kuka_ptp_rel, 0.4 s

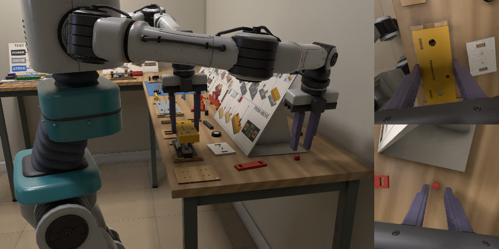R joints 81 39 -86 62 -86 78 125, 594 -265 51, 4 20 -98, 98 -22 0, 30. L joints 96 5 -101 104 -87 78 -8, 337 -44 76, 0 0 -100, 96 -28 0, 58. Torso joints 364. Base. Camera -82 -941 401, 41 86 -30, 90 -43 -2

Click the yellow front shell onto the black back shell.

R: PTP_REL {A1 0.00, A2 0.03, A3 0.00, A4 0.06, A5 -0.01, A6 -0.01, A7 0.03}
L: PTP_REL {A1 -2.23, A2 -0.34, A3 -2.31, A4 0.28, A5 -2.89, A6 -1.94, A7 1.09}
L: GRIP(52.2)
